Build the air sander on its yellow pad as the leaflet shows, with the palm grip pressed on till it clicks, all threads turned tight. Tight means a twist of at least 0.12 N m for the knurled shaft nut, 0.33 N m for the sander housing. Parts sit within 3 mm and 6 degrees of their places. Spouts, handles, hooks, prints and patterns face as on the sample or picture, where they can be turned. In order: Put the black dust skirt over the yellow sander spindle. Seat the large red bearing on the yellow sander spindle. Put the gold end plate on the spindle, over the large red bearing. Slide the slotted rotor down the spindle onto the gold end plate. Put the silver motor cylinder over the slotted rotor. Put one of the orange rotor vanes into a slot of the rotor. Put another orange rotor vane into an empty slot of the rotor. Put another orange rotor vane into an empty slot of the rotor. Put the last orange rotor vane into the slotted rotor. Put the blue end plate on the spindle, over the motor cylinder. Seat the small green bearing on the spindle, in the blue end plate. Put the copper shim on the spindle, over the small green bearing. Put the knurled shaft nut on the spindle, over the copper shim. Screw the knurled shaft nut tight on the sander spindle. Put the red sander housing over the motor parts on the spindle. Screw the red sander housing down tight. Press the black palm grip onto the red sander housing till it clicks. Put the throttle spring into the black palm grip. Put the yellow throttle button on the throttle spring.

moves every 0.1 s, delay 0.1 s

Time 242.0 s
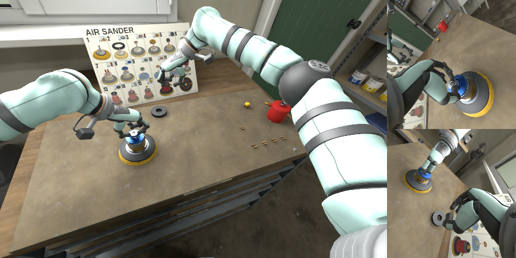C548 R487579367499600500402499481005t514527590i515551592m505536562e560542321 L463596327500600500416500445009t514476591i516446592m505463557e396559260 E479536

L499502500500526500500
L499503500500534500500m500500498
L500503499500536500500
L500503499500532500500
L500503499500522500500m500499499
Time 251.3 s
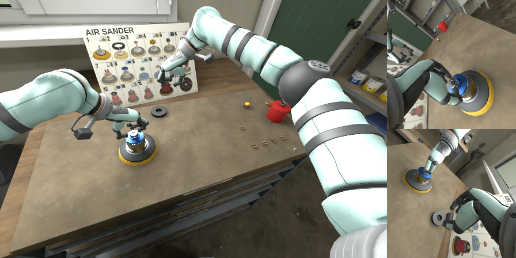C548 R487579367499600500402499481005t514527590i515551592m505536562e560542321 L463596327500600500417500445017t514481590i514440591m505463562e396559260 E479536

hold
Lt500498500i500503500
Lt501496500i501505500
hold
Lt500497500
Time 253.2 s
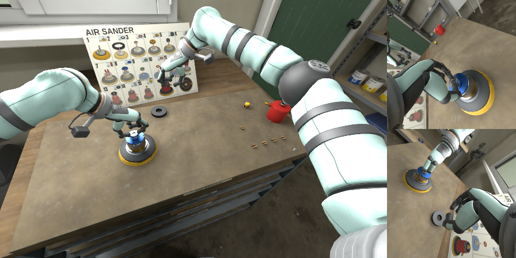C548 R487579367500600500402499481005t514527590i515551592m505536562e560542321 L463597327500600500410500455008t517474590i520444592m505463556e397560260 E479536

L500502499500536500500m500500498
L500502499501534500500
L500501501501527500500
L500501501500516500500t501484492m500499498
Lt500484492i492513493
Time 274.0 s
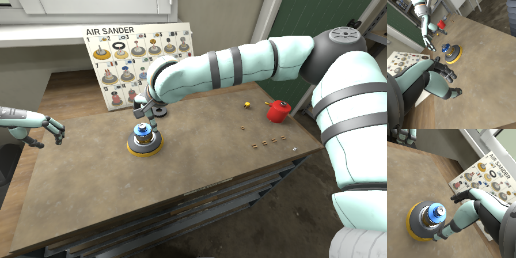C548 R472589337496600496432500573081t513490603i520588605m505589605e562527319 L415590312500600500414500449024t513479605i520442605m506443605e377559233 E479536

R545494513500503499500
R549494514500503499500
R549493514501503499500
R549493515501503499500
R549494515500503499500
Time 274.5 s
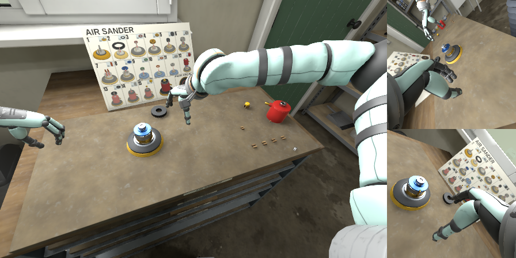C548 R497586345496600497436499577081t513490603i520588605m505589606e584527313 L414590312500600500414500449024t513479605i520442605m506443605e377559233 E479536

R549494515500504499500
R549494515500504499500
R549494515500504499500
R549495515501504499500
R548495514501504499500
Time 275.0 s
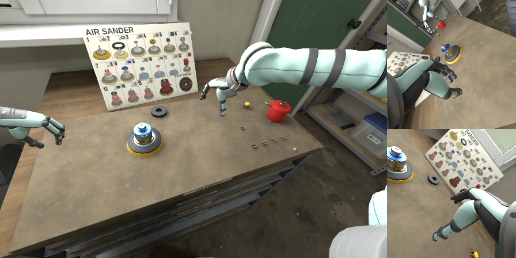C548 R525584354497600498441500581081t513490603i520588605m505589606e603527301 L414590312500600500414500449024t513479605i520442605m506443605e376559233 E479536

R549495514500504499500
R549495515500504499500
R548496515501504499500
R548496515501504498500
R549497514500504498500
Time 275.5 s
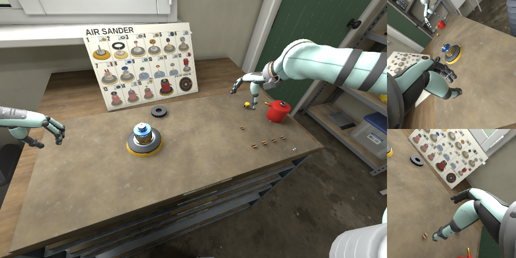C548 R552582363498600499447500585081t513490603i520588605m505589606e614528290 L414590312500600500414500449024t513479605i520442605m506443605e376559233 E479536

R549497514500503499500
R548498515501503499500
R548499515501504499500
R548501515501503499500
R547503514500503499500
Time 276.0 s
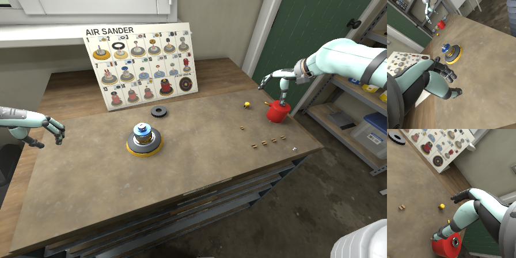C548 R579582372499600499453500588081t513490603i520588605m505589606e617528284 L414590312500600500414500449024t513479605i520442605m506443605e376559233 E479536

R544506513500503499500
R537510511501502499500
R522512506e495501508
R509511501e496500506
R502504499
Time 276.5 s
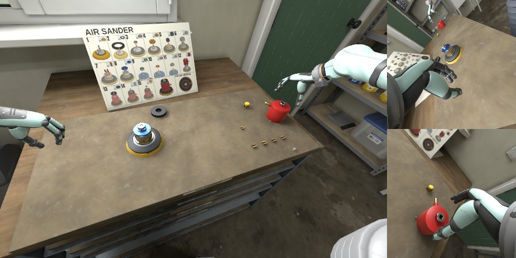C548 R598588378499600500456500590081t513490603i520588605m505589606e617530286 L414590312500600500414500449024t513479605i520442605m506443605e376559233 E479536

R500500499
L500498499
hold
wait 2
R498498498
R497497498
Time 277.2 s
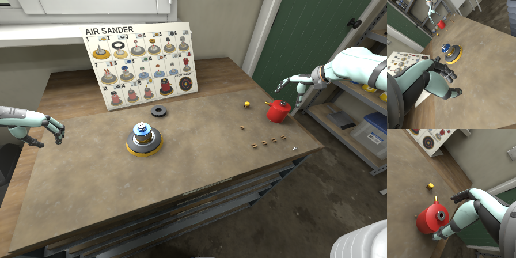C548 R598589378500600500456500590081t513490603i520588605m505589606e616530286 L414590312500600500414500449024t513479605i520442605m506443605e376559233 E479536

hold
hold
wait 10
R500506498
R500514498
R500519499
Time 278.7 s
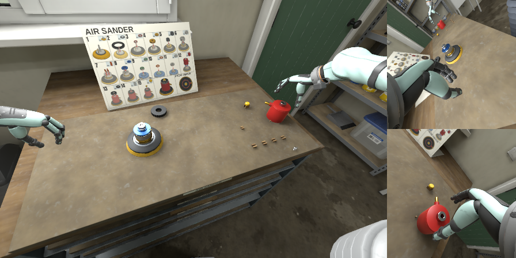C548 R598590378500600500456500590081t513490603i520588605m505589606e617530286 L414590312500600500414500449024t513479605i520442605m506443605e376559233 E479536

R500521499
R500518498
R499513498
R499506498
hold
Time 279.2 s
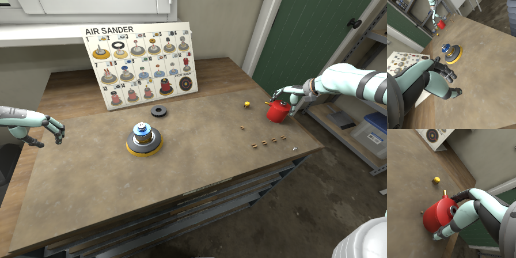C548 R598601377500600500456500590081t513490603i520588605m505589606e616532288 L414590312500600500414500449024t513479605i520442605m506443605e376559233 E479536

R500498499
hold
Rt500508502i500497501m500498500
Rt500514502i500491501m500492500
Rt500516501i500488500m500489499
Rt500511500i500498500m500489500
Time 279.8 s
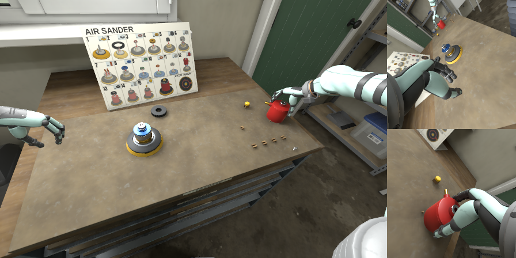C548 R598601377500600500456500590076t513496605i520584606m505586606e616532289 L414590312500600500414500449024t513479605i520442605m506443605e376559233 E479536

Rt500497500i500506498m500488500
Rt500506501i499501500m500497500
Rt500520500i499493501m500493499
Rt501534497i499485502m500489499
Rt501532497i499487502m500484499
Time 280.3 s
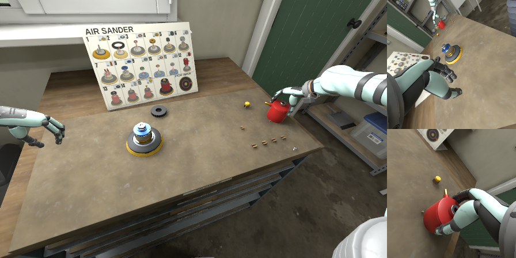C548 R598601377500600500456500590067t513501605i520581606m505579605e616532289 L414590312500600500414500449024t513479605i520442605m506443605e376559233 E479536

Rt501531496i499486501m500482498
hold
hold
R498491498500501500500
R495484497500502500500
R484477493500504500500
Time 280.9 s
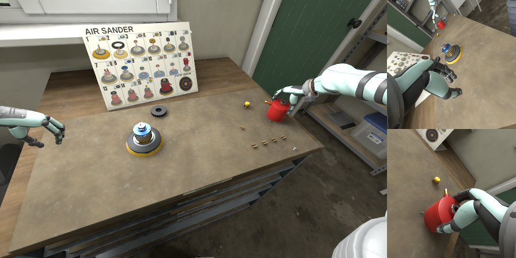C548 R597599377500600500457500590065t513502605i520580606m505580605e616532288 L414590312500600500414500449024t513479605i520442605m506443605e376559233 E479536

R471472490500506500500
R460472486500508500500
R454476484500510500500
R451480484500511500500
R451482483500512500500
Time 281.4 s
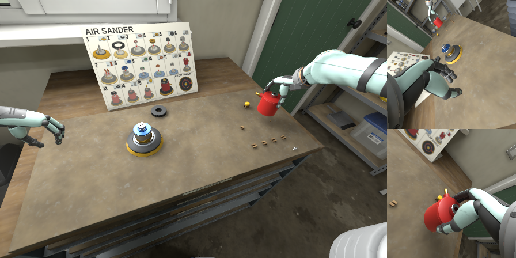C548 R578587371500600500471500596065t513502605i520580606m505579605e618528284 L414590312500600500414500449024t513479605i520442605m506443605e376559233 E479536

R451483483500513501500
R450485483500513501500
R449486483500513501500
R449487483500514501500e476491526
R450488483500515501500e469488529
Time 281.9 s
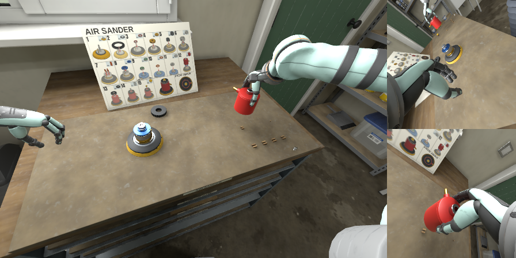C548 R551580362500600500495500600065t513503605i520580606m505579605e612526291 L415590312500600500414500449024t513479605i520442605m506443605e376559233 E479536

R450488483500515500500
R450489482500514500500
R450490482500514501500
R449491483500515501500
R449492483499514500500e440481519
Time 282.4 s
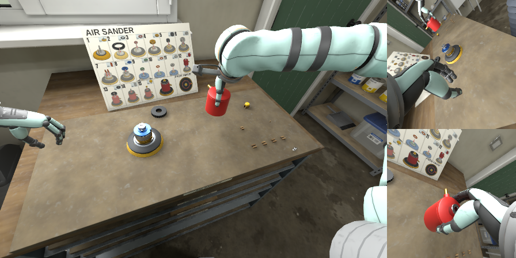C548 R523575353500600501522499597065t513502605i520580606m505579605e592520306 L414590312500600500414500449024t513479605i520442605m506443605e377559233 E479536

R450492482500513500500
R450492482500513501500
R450493482500513501500
R450495482500512501500
R450497483500511501500
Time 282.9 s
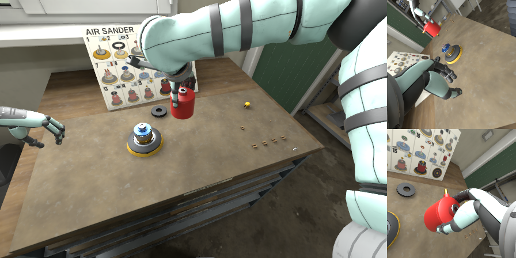C548 R495572344500600500547500588065t513502605i520580606m505579605e559509311 L415590312500600500414500449024t513479605i520442605m506443605e377559233 E479536

R451499483501511500500
R453503483501509500500
R458507485500507501500
R472513490500505501500
R487517495500503501500
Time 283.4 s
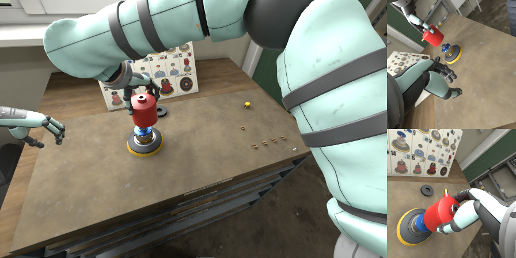C548 R469575335500600500562500579065t513502605i520580606m505579605e527508305 L415590312500600500414500449024t513479605i520442605m506443605e377559233 E479536

R497517498
R502513499
R502506499
hold
hold
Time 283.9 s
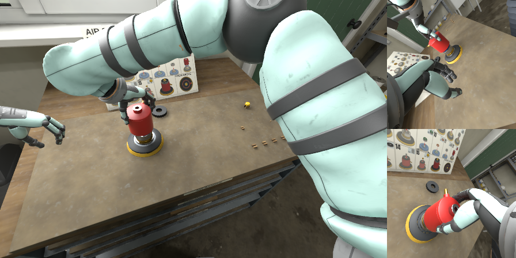C548 R467583335500600500563500578065t513502605i520580606m505579605e522513305 L415590312500600500414500449024t513479605i520442605m506443605e377559233 E479536

hold
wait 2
R503498500500501500500
R504498500
Re500505503
hold
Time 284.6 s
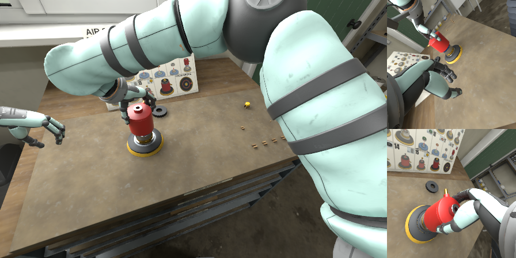C548 R467583335500600500564500577065t513502605i520580606m505579605e522513305 L415590312500600500414500449024t513479605i520442605m506443605e377559233 E479536

hold
R502498499
hold
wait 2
R502500499
R502503499e495502499
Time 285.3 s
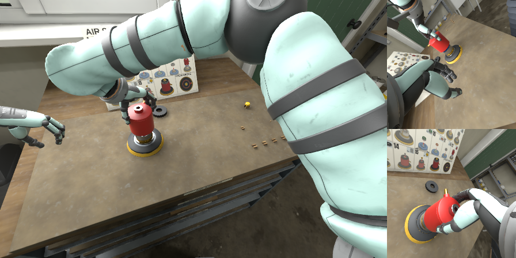C548 R467583335500600500564500577065t513502605i520580606m505579605e523514305 L415590312500600500414500449024t513479605i520442605m506443605e377559233 E479536

R501505499e494502498
R501505499e495503499
R502505499e497505501
R501503499e497505501
Re499504501
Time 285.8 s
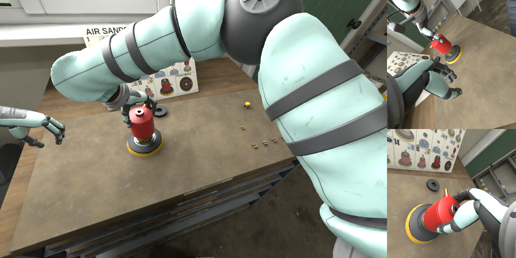C548 R468586335500600500564500577065t513502605i520580606m505579605e521514305 L415590312500600500414500449024t513479605i520442605m506443605e377558233 E479536

hold
R502498499
hold
R502499499
R501504499
R501509499
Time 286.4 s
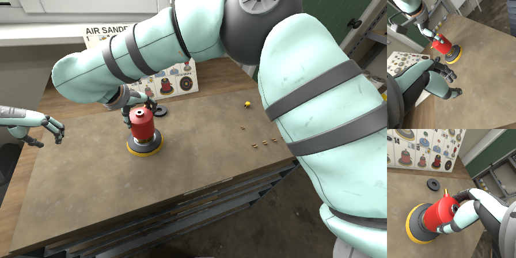C548 R468587335500600500564500577065t513502605i520580606m505580605e521514305 L415590312500600500414500449024t513479605i520442605m506443605e377558233 E479536

R501511500
R502510500
R502508499
R502505499
R501502499
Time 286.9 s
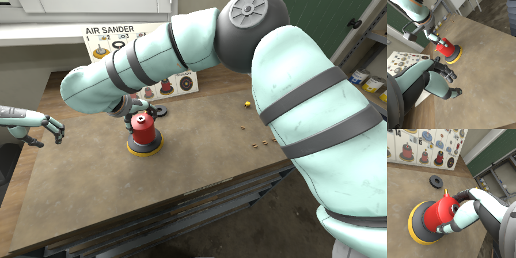C548 R468593335500600500564500577065t513502605i520580606m505579605e520517306 L415590312500600500414500449024t513479605i520442605m506443605e377558233 E479536

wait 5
R501499499
hold
hold
Rt501516500i499494501m500491500
Rt499500500i500499500m500499500
Rt500499500i500501500m500501500
Rt500499500i500501500m500501500
Rt500499500i500502500m500502500
Rt500498500i500502500m500502500
Rt500492499i500505499m500506500
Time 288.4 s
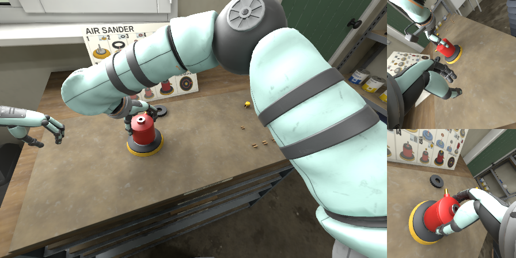C548 R467594335500600500564500577071t512499605i520583606m505582605e520518306 L415590312500600500414500449024t513479605i520442605m506443605e377559233 E479536

Ri500506498
Rm501503500
Ri500502500
Ri500499501
Ri500497501
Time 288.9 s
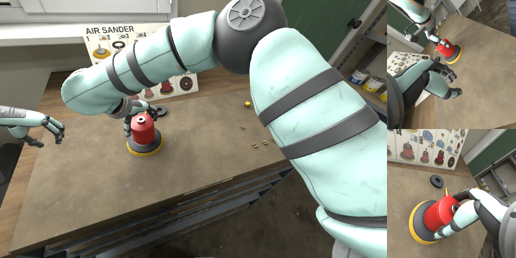C548 R467594335500600500564500577081t512492604i520590604m505587605e520518306 L415590312500600500414500449024t513479605i520442605m506443605e377558233 E479536

hold
hold
hold
hold
R501495498500497500500
R501488498500494500500i501502499
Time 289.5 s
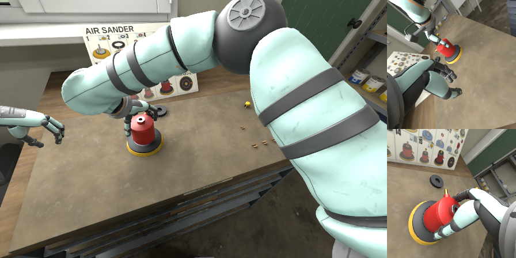C548 R467594335500600500564500577081t512492604i520586605m506587605e520518306 L415590312500600500414500449024t513479605i520442605m506443605e377558233 E479536

R501485499500487500500
R501488499501477500500
R502492499500465500500i500503499
R502496500499454500500
R502499500500448501500
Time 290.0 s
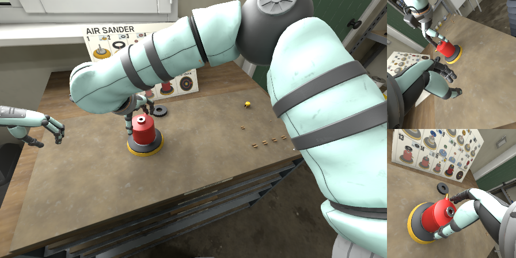C548 R468589335500600500531500595081t512492604i520584606m506587605e530516310 L415590312500600500414500449024t513479605i520442605m506443605e377559233 E479536

R502499500500446501500i500502499
R502499500500445501500
R502499499500445501500
R502500499499445500500
R501502500499445500500
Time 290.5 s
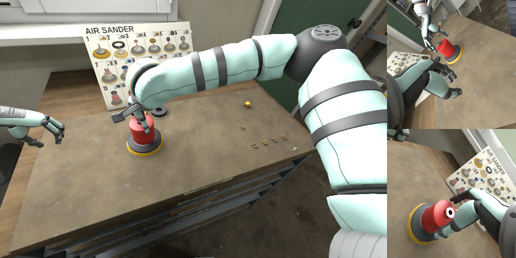C548 R468589334500600500435500576081t512492604i520584606m506587605e556528319 L415590312500600500414500449024t513479605i520442605m506443605e377559233 E479536

R501503501499446501500
R501504501499446501500
R500505500499445501500
R500506499499445501500
R501505498500450501500
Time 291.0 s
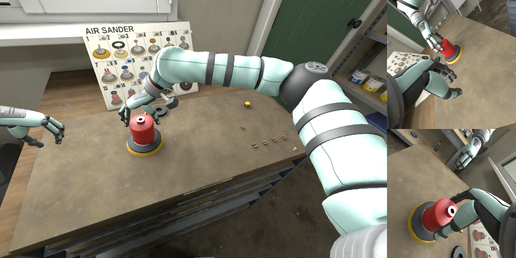C548 R468591335501600500402501482081t512492604i520583606m506587605e560545321 L415590312500600500414500449024t513479605i520442605m506443605e377558233 E479536

R501504498500460501500
R501503499500474500500i500503499
R501500499501489500500i500504499
hold
Ri500502499
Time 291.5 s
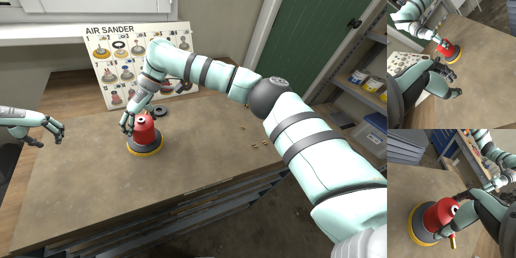C548 R468594335500600500431500427081t512492604i520585606m506587605e547552321 L415590312500600500414500449024t513479605i520442605m506443605e377558232 E479536

hold
R501499499500500500500t500508501i500495501m500495500
Rt500514501i500489501m500489500
Rt500513500i500487500m500488500
Rt500499500i500490500m500488500
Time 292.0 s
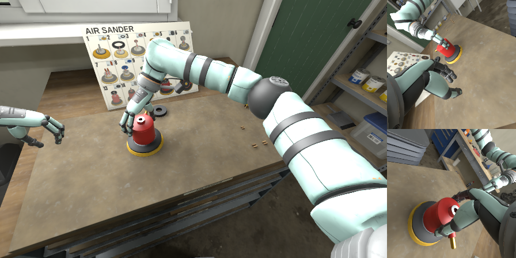C548 R468594335500600500432500427071t513498605i520582606m506582605e547552321 L415590312500600500414500449024t513479605i520442605m506443605e377558233 E479536

Rt500506501i500501500m500498500
Rt501519500i500496501m500494499
Rt502533498i499490501m500489499
Rt502534497i499487501m500486499
Rt502533496i499484500m500484498
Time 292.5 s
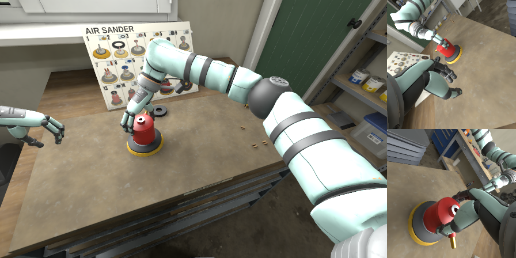C548 R468594335500600500431500427065t512501604i520578606m506578605e547552321 L415590312500600500414500449024t513479605i520442605m506443605e377558232 E479536

hold
R501498498500507500500e504497500
R501499498500520500500
R501499498500533500500
R501499499500543500500
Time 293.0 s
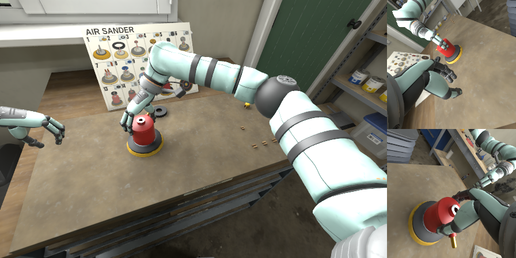C548 R468594335500600500418500443064t511501604i521577606m506578605e551551321 L415590312500600500414500449024t513479605i520442605m506443605e377559233 E479536

R501499499500548500500t505533496m499484498
R500499499500549500500
R500499499500548500500
R500499498500548500500
R500499498500549500500
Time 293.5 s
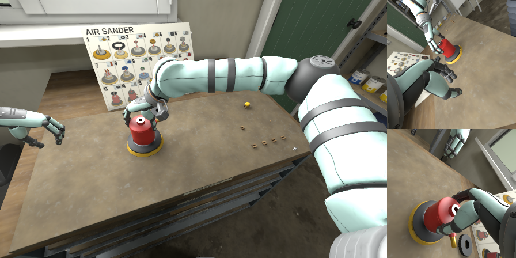C548 R467595335500600499405500530064t512501604i520578606m505578605e562540321 L415590312500600500414500449024t513479605i520442605m506443605e376559233 E479536

R500499499500549500500e475478497
R500499499501550499500
R500499499501550499500
R500499500500549499500
R500499500500549499500
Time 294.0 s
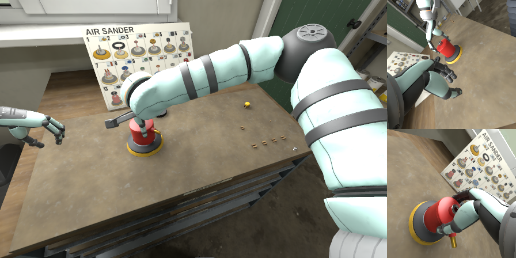C548 R467595335499600499468500595064t512501604i520578606m505578605e549527319 L415590312500600500414500449024t513479605i520442605m506443605e377559233 E479536

R500499500501549499500
R501499500500549499500
R501499500500546499500
R501499500500539499500
R501498500500526499500
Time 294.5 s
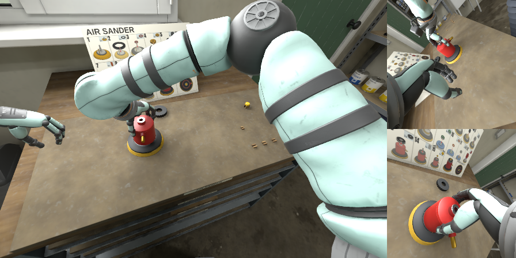C548 R468595335499600500554500584064t512501604i520578606m505578605e525520310 L415590312500600500414500449024t513479605i520442605m506443605e377559233 E479536

R501498500500512499500
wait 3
Rt502517500i499492501m500492500
Rt500499500i500499500m500499500
Ri500501500m500501500
Rt500499500i500502500m500501500
Rt500499500i500502500m500502500
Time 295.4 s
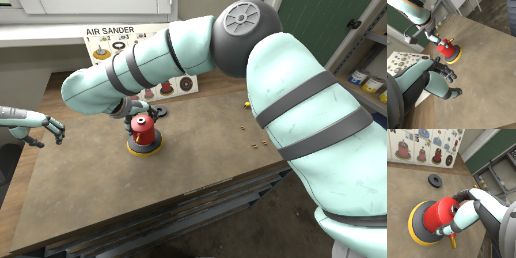C548 R468595335500600500567500574069t512498604i520579605m505580605e519520306 L415590312500600500414500449024t513479605i520442605m506443605e377559233 E479536

Rt500499500i500503500m500503500
Rt501493499i500507499m500508500
Rt501494500i500505500m500506500
Ri500503500
hold
hold
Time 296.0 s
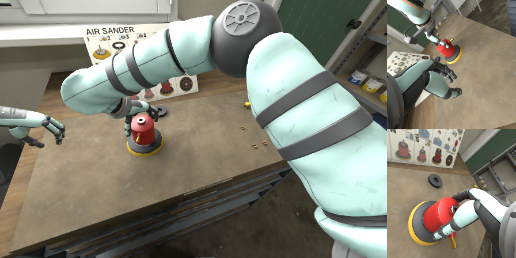C548 R468594335500600500567500574081t513491604i520587605m505587605e519520306 L415590312500600500414500449024t513479605i520442605m506443605e377559233 E479536

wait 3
R501495499500496500500
R501487499500490500500
R502485499500479501500
R502489499500467501500
R502494499500457500500
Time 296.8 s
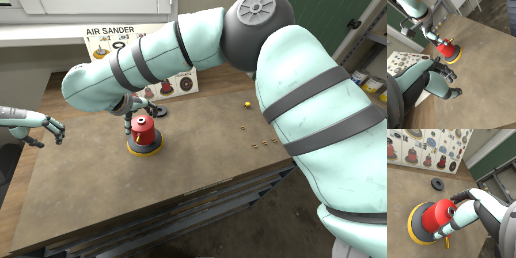C548 R468591335500600500553500585081t513491604i520587605m505587605e524517308 L415590312500600500414500449024t513479605i520442605m506443605e377559233 E479536

R502497500500451500500
R502499500499448500500
R502499499499447500500
R501499499500447501500
R501500499500447501500
